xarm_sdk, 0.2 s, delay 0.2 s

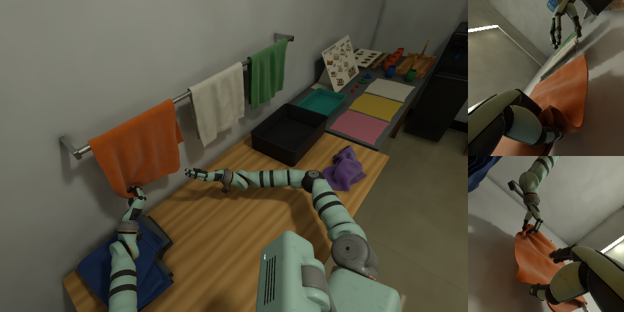R 770 -206 980, 96 19 19, -26 77 59, 62, tips 16 28 105, 19 101 99, 4 104 102. L 832 20 1047, 91 -35 21, 40 74 -54, 0, tips 18 -28 106, 15 -40 99, 4 -34 90. Base. Camera 193 166 1644, 50 -53 -68, -78 -62 -9
right.set_servo_cartesian([769.5, -205.7, 980.2, 72.0, 51.9, 86.6])
right.set_gripper_position(652)
right.move_thumb(16.4, 27.9, 105.0)
right.move_index(19.1, 100.8, 98.7)
right.move_middle(3.6, 103.8, 102.4)
left.set_servo_cartesian([831.8, 20.3, 1046.8, -69.1, 54.8, -93.5])
left.set_gripper_position(0)
left.move_thumb(17.5, -27.9, 105.8)
left.move_index(15.3, -39.8, 98.9)
left.move_middle(4.2, -33.6, 90.4)
base.move(0.0, 0.0, 0.0)

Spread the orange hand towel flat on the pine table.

right.set_servo_cartesian([769.6, -205.8, 980.4, 71.9, 51.9, 86.6])
right.set_gripper_position(653)
right.move_thumb(16.5, 27.8, 105.0)
right.move_index(19.6, 101.0, 98.7)
right.move_middle(3.7, 104.2, 102.4)
left.set_servo_cartesian([831.8, 20.4, 1046.8, -69.1, 54.8, -93.5])
left.move_thumb(17.0, -35.7, 104.0)
left.move_index(17.0, -31.4, 93.9)
left.move_middle(4.2, -31.3, 88.3)
base.move(0.2, 0.0, 0.0)
